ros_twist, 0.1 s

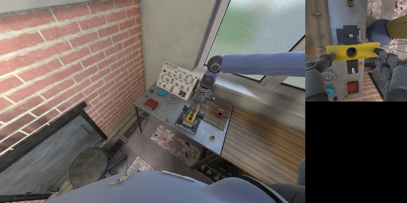R 613 -301 1013, -14 8 -99, -79 59 16, 119, tips 0 -69 176, 15 76 176, -15 70 178. Base. Head 2 50. Camera 127 -3 1671, 64 3 -77, 4 -100 0

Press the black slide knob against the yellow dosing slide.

twist: {linear: {x: -0.001, y: 0.002, z: 0.008}, angular: {x: 0.00, y: 0.00, z: 0.00}}
gripper: {position: 0.116}
thumb: {thumb_x: 0.000, thumb_y: -0.008, thumb_z: 0.010}
index: {index_x: 0.000, index_y: -0.019, index_z: 0.011}
middle: {middle_x: 0.000, middle_y: 0.000, middle_z: 0.000}
cmd_vel: {linear: {x: 0.000, y: 0.000}, angular: {z: 0.00}}
head: {pan: 0.00, tilt: 0.00}
